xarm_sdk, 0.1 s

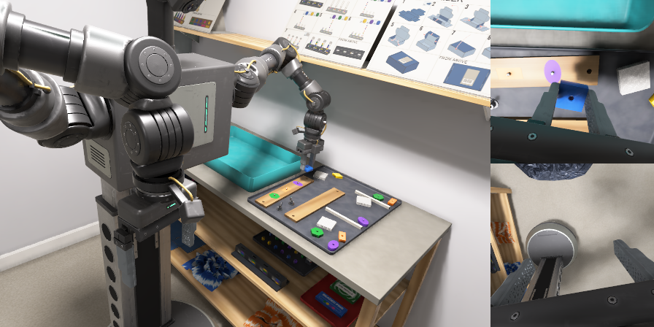R 422 -260 349, 0 0 -100, 13 -99 0, 110. L 112 681 91, 0 1 -100, 25 97 1, 36. Base. Camera 786 -500 733, -59 68 -44, 72 68 9
right.set_servo_cartesian([421.7, -259.5, 348.5, 180.0, -0.1, 7.5])
right.set_gripper_position(850)
left.set_servo_cartesian([111.5, 680.8, 90.8, 179.5, -0.1, 165.3])
left.set_gripper_position(278)
base.move(0.0, 0.0, 0.0)

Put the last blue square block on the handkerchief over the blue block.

right.set_servo_cartesian([420.8, -259.8, 348.9, 180.0, -0.2, 7.5])
left.set_servo_cartesian([77.2, 652.5, 120.6, 180.0, -0.2, 158.8])
left.set_gripper_position(232)
